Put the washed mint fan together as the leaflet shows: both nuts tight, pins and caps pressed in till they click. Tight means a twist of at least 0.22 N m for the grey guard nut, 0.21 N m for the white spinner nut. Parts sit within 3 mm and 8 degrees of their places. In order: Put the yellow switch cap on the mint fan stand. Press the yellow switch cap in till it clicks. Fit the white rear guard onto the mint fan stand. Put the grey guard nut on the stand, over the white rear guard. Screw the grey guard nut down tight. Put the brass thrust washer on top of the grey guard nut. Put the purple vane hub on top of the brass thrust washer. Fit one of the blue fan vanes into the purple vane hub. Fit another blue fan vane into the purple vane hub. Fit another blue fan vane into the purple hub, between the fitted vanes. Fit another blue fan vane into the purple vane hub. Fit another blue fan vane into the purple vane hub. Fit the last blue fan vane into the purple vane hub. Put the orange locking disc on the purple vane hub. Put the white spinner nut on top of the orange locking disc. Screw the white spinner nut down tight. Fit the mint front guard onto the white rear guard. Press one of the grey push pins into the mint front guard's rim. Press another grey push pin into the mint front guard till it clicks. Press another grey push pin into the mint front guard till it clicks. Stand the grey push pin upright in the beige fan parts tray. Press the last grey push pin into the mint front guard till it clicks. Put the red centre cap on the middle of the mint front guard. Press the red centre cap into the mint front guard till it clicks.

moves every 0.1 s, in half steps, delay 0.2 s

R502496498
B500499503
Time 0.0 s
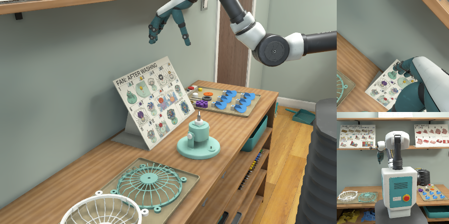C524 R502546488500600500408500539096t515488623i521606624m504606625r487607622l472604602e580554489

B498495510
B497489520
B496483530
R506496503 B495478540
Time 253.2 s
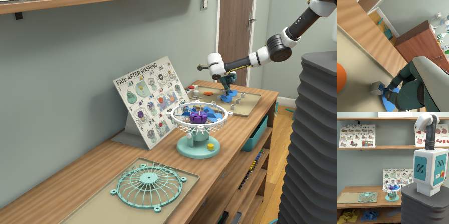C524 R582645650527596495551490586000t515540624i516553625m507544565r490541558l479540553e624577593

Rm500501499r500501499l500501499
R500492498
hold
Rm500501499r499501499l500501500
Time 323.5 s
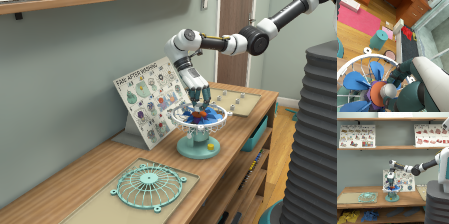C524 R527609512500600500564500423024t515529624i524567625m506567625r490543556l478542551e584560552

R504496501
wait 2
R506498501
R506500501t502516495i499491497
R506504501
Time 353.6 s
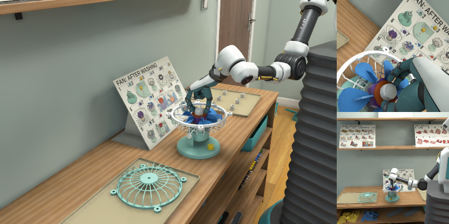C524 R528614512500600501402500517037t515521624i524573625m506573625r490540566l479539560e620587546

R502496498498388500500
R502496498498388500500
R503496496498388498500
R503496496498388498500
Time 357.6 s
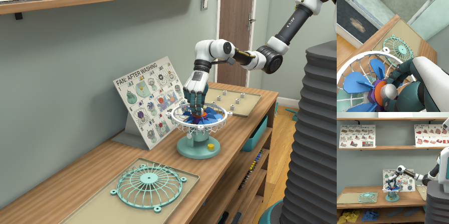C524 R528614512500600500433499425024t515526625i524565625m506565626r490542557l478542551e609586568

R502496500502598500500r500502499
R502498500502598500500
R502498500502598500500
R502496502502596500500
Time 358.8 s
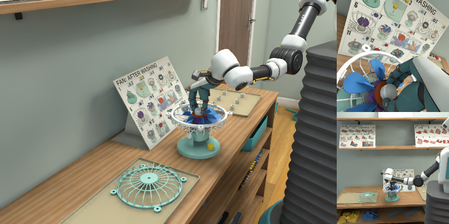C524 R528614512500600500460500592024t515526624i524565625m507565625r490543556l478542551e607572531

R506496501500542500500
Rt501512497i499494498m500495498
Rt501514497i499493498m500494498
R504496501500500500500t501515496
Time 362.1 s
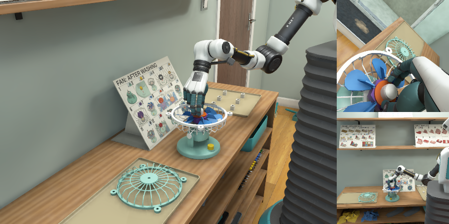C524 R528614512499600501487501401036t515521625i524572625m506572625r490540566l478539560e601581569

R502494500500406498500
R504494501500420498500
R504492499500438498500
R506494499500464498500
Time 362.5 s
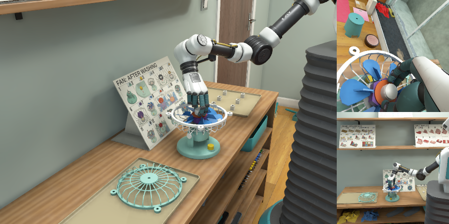C524 R528614512499600500543500410036t515521625i524572625m506572625r490540566l478539560e589568559

R506494501500484500500
hold
hold
hold
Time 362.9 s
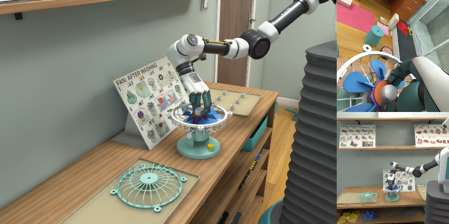C524 R528614512500600500558500418036t515521625i524572625m506572625r490540566l478539560e586564555

R502496498
Rt500506500i500495500m500495500
hold
Rt500506500i500495500m500495500
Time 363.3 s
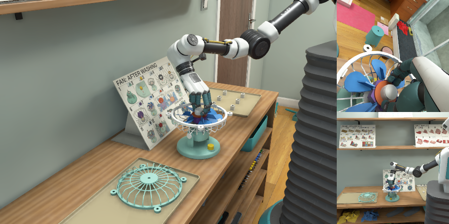C524 R528614512500600500558500418031t515523625i524569625m506569625r490540566l478539560e586564555

Rt500500499i500495500m500495500
Ri500495500m500495500
Rt500502500i500499500m500499500
Rt501510499i500499499m500499499l500500499
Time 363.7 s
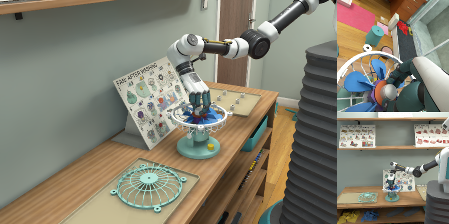C524 R528614512500600500558500418027t515523624i524565626m506565626r490540566l478539560e586564555

Rt501516497i499497499m500497498r500500497l501500497
Rt501518495i499494498m500494497
Rt501516496i499493498r500500497l501501497
Ri499492498m500493498r500500497l501500498
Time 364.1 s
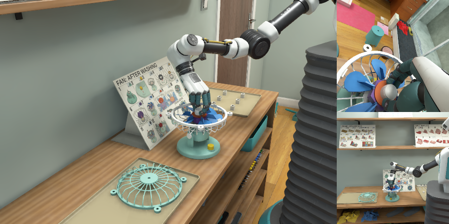C524 R528614512500600500558500418025t515526624i524566625m506565625r490540563l479539557e586564555

Rl500500498
R504496499500506500500t502516496r500500497l500500498
R502496500500526500500
R500496500500548500500r500501497l500501498
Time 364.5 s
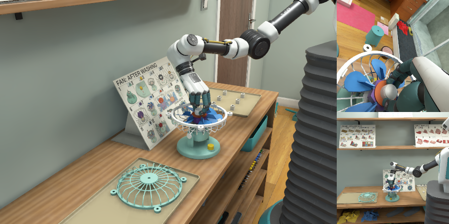C524 R528614512500600500556500417024t515525625i524565625m506564625r490540560l479540555e586564555

R502496500500572502500
R502498500500586502500
R502498500500592502500r499501499l500501498
R500498500500594500500
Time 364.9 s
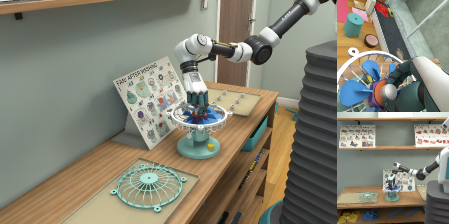C524 R528614512500600500513501401024t515526624i524565625m506565625r490541557l479541553e594575566

R502498500498594500500
R502498500500594502500r500501499
R502498500500594502500
R502498500500594500500
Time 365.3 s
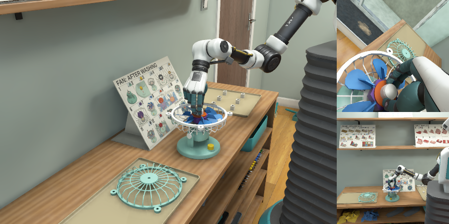C524 R528614512500600500448500415024t515526624i524565625m506565625r490542557l478542551e607585569

R502498500500594500500
R502498500502594500500
R502498502502596500500
R502498502502596500500
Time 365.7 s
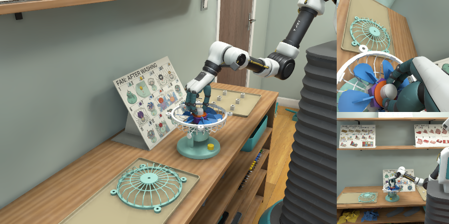C524 R528614512500600499406499466024t515526624i524565625m506565625r490542556l478542551e618589558

R502498502502594500500
R504498501502594498500
R504498501502594500500
R504498501502594500500
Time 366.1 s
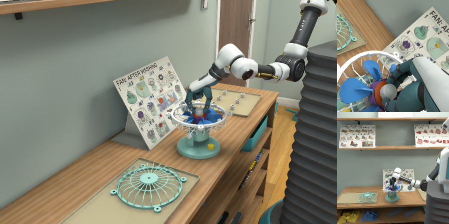C524 R528614512500600500409500541024t515526624i524565625m506564625r490542556l478542551e619585543

R504498501500594500500
R504498501500594500500
R504498501500592500500
R504498501500586500500
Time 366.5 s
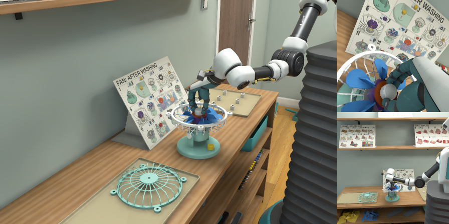C524 R528614512500600500448500585024t515526624i524565625m506564625r490542556l478542551e610575532

R504496503500572500500
R504496503500552500500
R504496503500528500500
hold
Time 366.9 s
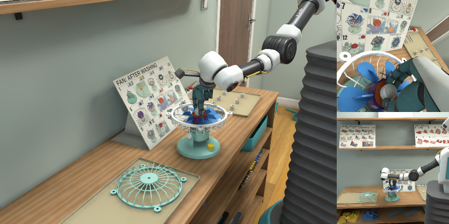C524 R528614512500600501500499600024t515526624i524565625m506564625r490542556l478542551e599560526

R504496503500502500500
hold
hold
Rt502511497i499495498m500496498r500501500
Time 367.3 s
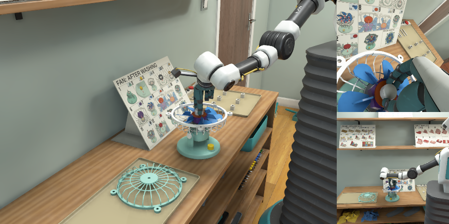C524 R528614513500600501502499600025t515525625i524565625m506564625r490542556l478542551e598559525

Rt501503500i500498500m500499500r500501500
Rt500499500i500502500m500501500r500499500
Rt500497500i500504500m500504500r500499500
Rt500496500i500506500m500507500
Rt500496499i500506500m500507500r500499502l500499501
Rt500498500r500499506l501498505
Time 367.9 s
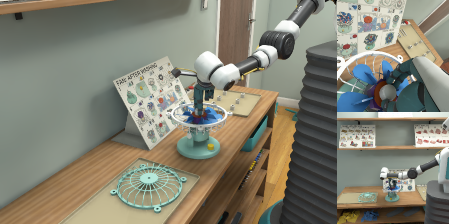C524 R528614513500600501502499600033t515521625i524569625m506568625r490542556l478542551e598559526

Rt500501500i500501500l500499504
R502496498500494500500l500499503
R502496498500474500500t500502500r500500502l501498503
R502498498500448500500r500500502
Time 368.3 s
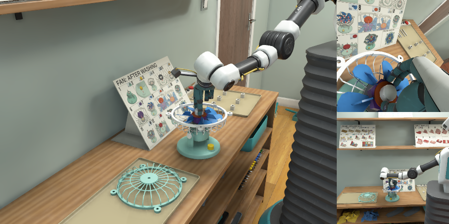C524 R528614513500600501498499600037t515520625i524572625m506573625r490541562l478539556e598559526

R504498501500422500500r500500502l500500502
R504496501500404500500r500500502l500500501
R502496500500394500500r500500502l500500501
R500496498500388500500l500500501
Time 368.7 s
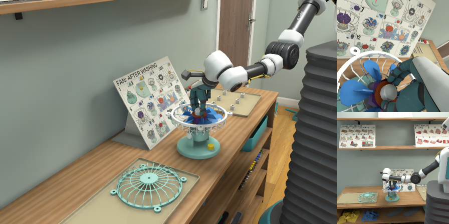C524 R528614513500600500451500587036t515521625i524572625m506573625r490541564l479538558e609574532

R500498500500384502500l500501501
R502498498500384502500
R502496498500384500500
R500496498500386500500
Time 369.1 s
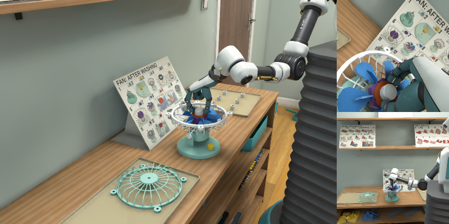C524 R528614513500600501401500513036t515521625i524572625m506573625r490541566l478539559e619586545

R500496498498386500500
R503496496498388500500
R503496496498388500500
R505496497498390498500
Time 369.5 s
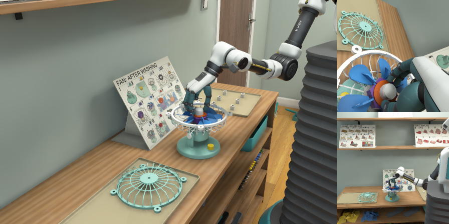C524 R527614512499600501422500437036t515521625i524572625m506573625r490541566l478539559e614588562

R505496497498390498500
R502496498498390498500
R502496498498392498500
R504494499498396498500
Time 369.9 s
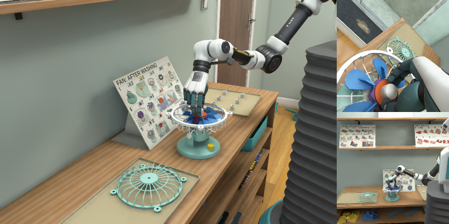C524 R528614512499600501490501400036t515521625i524572625m506573625r490541566l478539559e600580569

R504492499498412498500
R504492499498434498500
R506494501500460498500
hold
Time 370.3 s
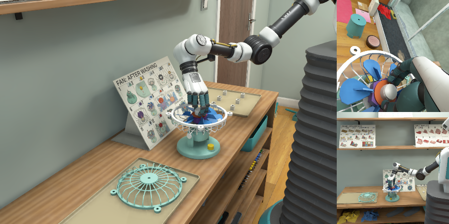C524 R528614512500600500546500411036t515521625i524572625m506573625r490541566l478539559e589569560

hold
R502496500500500500500
hold
R502496498
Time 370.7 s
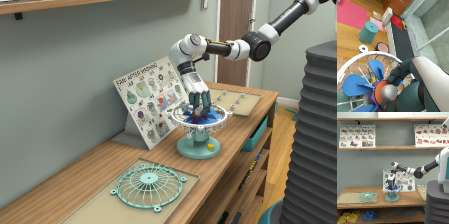C524 R528614512500600500549500413036t515521625i524572625m506573625r490541566l478539559e587567558

Rt500503500i500498500m500497500
Rt500506500i500495500m500495500
Ri500495500m500495500
Rt499500500i500495500m500495500
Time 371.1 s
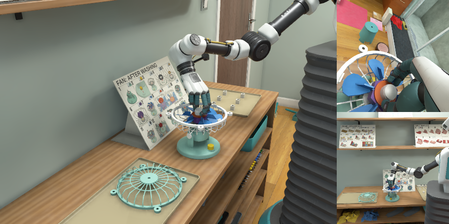C524 R528614512500600500549500413032t515523625i524570625m506570625r490541566l478539559e587566557

Ri500495500m500495500
Ri500495500m500495500
Rt500505499i499499499m500499499
Rt501518496i499495498m500495497r500500498l500500499
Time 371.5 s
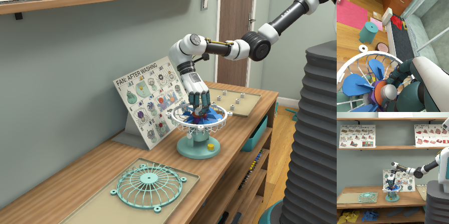C524 R528614512500600500549500413027t515522625i524564626m506565626r490541566l478539559e587566557

Rt503528492i498490497m499491496r500500497l501500497
Rt503530490i498487496m499488495
Rm499487495r500500497l501501497
Ri498485495m500486494r500500497
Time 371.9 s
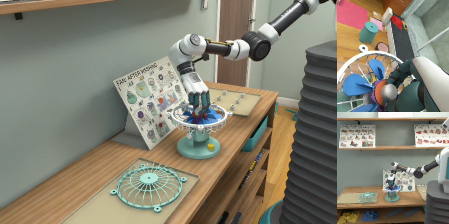C524 R528614512500600500549500413024t515526624i524565625m506565625r490541563l479539557e587566558

Rr500500497l500500498
Rt504529490m500487495r500500497l500500498
Rt504528490l500500498
R504496499500516500500t503521494i499490497m500491497r500501497l500501498
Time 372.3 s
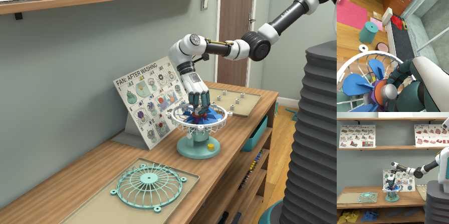C524 R528614512500600500549500413023t514526624i524564625m506564625r490540559l479540554e587566557

R502496498500540500500l500501498
R502496498500564500500t503523493i498489497m500490496
R502496500500580502500t503526491i497488496m499489495r499501499l500501499
R502496500500590502500t503529490i497486496m499487495
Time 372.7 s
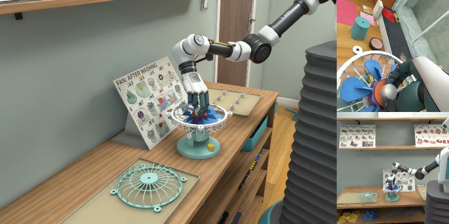C524 R528614512500600500526500403024t515525625i524564625m507564625r490541557l478541552e592572563

R502496498500594500500i498486495m499487494r499501499
R500496498500594500500i498485495r500501499
R500496500500594502500t504529490
R502496500500592502500
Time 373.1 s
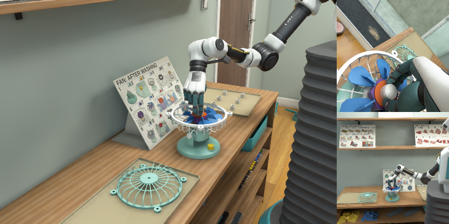C524 R528614512500600500453500412023t514526624i524564625m506564625r490543556l478542551e604583569

R500496500500586502500
R500496500502574500500
R502496500502560500500
R500496500502548500500
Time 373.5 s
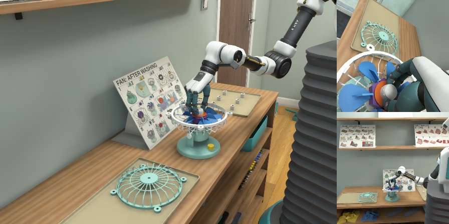C524 R527614512500600500413500451023t514526624i524564625m506564625r490543556l478542551e615588562

R500496500502540500500
R502496500502534500500
R502496500502532500500
R502496500502532500500
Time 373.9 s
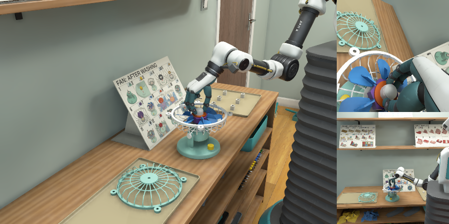C524 R527614512500600500403500478023t514526624i524564625m506564625r490543556l478542551e618589555

R502496500500532500500
R502496500500532500500
R502496500502532500500
R502496500502534500500
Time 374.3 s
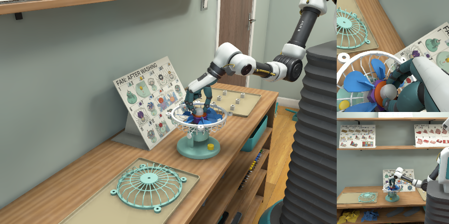C524 R527614512500600500400500498023t514526624i524564625m506564625r490543556l478542551e619588550

R502496500500534502500
R502496500500532502500
R502496502500532500500
R502496502500534500500
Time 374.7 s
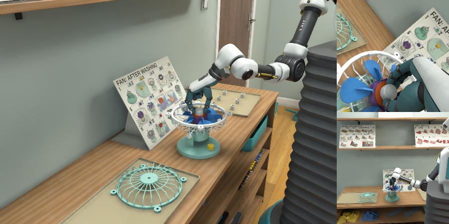C524 R527614512499600500403500524023t514526624i524564625m506564625r490543556l478542551e620586545

R502496500502534500500
R502496500502532500500
R502496502500532500500
R502496502500534500500t507530490
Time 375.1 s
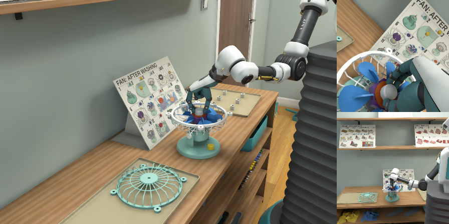C524 R527614512500600500411500546023t513525624i524563625m506564625r490543556l478542551e618584541

R502496502500534500500
R502496502500534500500
R504496503500534500500
R504496503502534500500
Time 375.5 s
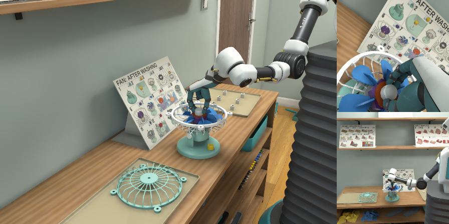C524 R527614512500600500425500566023t513525625i524563625m506564625r490543556l478542551e615580537

R504496503502532500500
R504496503500532500500
R504496503500534498500
R506496503500534498500t509530489i498488495
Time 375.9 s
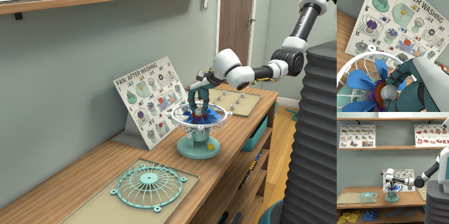C524 R527614512499600500442500581023t512526624i524562625m506565625r490543556l478542551e612576534

R506496503500534500500
R506496503500534500500
R506494503500534500500
R506494503500524498500
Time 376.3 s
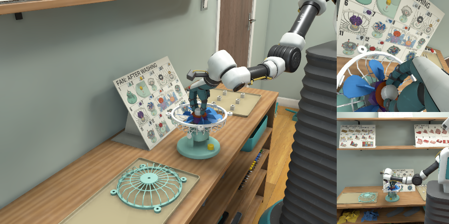C524 R527614512499600500463500593023t512526624i524562625m506565625r490543556l478542551e607571530

hold
R506494503500504500500t510529490i497488496m499485494
hold
hold
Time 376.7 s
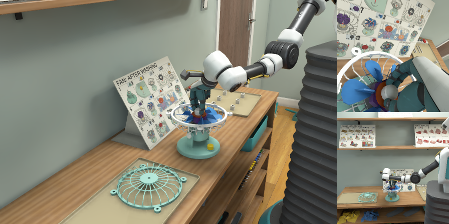C524 R527614513500600501470499595023t512526624i524562625m507565625r490543556l478542551e605569529

hold
Rt511529490
hold
hold
hold
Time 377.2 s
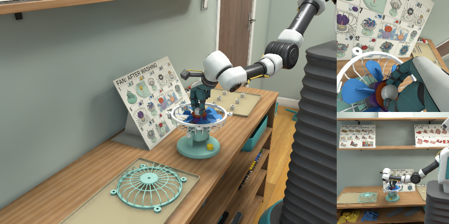C524 R527614513499600501470499595023t513526624i523563625m507565625r490543556l478542551e605569529

hold
hold
hold
Rt512529489
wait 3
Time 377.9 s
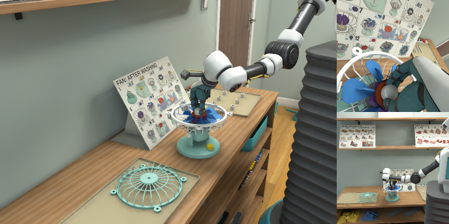C524 R527614513500600501470499595023t514526624i524563625m507565625r490543556l478542551e605569529

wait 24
Rm499484493
hold
hold
hold
hold
hold
hold
hold
hold
R504494499500510500500
R504496499500520500500
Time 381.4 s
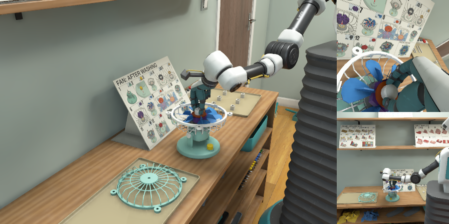C524 R527614513500600501470499595023t515527624i524563625m507565625r490543556l478542551e605569529

R504496499500524500500
R504494499498522500500
R504494499498514500500
hold
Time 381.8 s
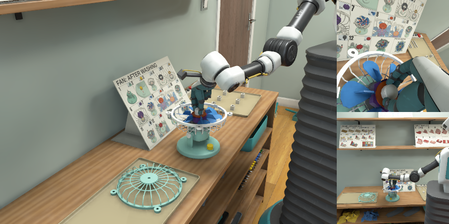C524 R527614513500600500483500599023t515527624i524563625m507566625r490543556l478542551e602565528

R506494499500504500500
hold
hold
Rt507528490i498488496m498483493
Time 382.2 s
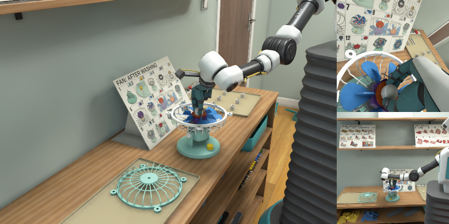C524 R527614513500600501485499599022t517527624i523563625m507566625r490543556l478542551e601564527

hold
R504494499500512500500
R504494499500522500500
R507494497500528500500
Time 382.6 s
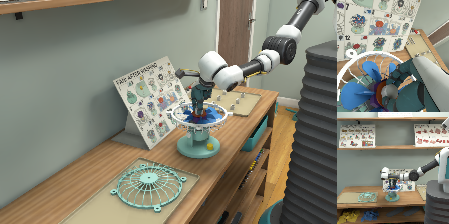C524 R527614513500600501489499599022t516527624i523563625m505566625r490543556l478542551e601563527

R507496497498528500500
R504496499498528500500
R504496499498526502500
R504494499500518502500
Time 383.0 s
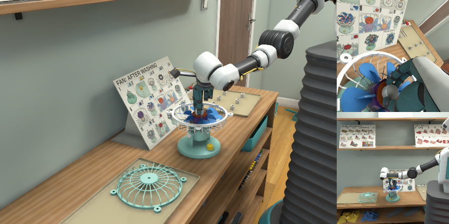C524 R527614513500600501506499600022t514528624i524563625m504566626r490543556l478542551e596556525

R504494499500508500500
hold
hold
hold
